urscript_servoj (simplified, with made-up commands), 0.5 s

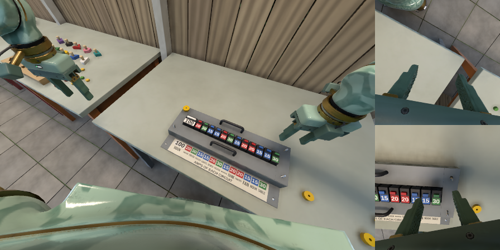R joints 105 70 -97 130 -121 106 29, 369 -287 145, 1 2 -100, -5 -100 -2, 51. L joints 124 81 -105 115 141 -122 73, 389 407 211, -1 0 -100, 7 100 0, 66. Torso joints 327. Base. Head 9 56. Camera 141 12 491, 55 9 -83, 15 -99 0
right: servoj([1.8304, 1.2270, -1.6937, 2.2754, -2.1140, 1.8426, 0.5081])
right: rq_move(137)
left: servoj([2.1615, 1.4076, -1.8368, 2.0136, 2.4591, -2.1308, 1.2725])
left: rq_move(102)
set_torso([0.327])
set_base([0.000, 0.000, 0.0000])
set_head([0.1548, 0.9829])

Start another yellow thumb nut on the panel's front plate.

right: servoj([1.8286, 1.2399, -1.6943, 2.2779, -2.1137, 1.8381, 0.5004])
left: servoj([2.1663, 1.4052, -1.8362, 2.0231, 2.4640, -2.1352, 1.2868])
set_base([-0.010, -0.016, -0.0414])
set_head([0.1521, 0.9824])
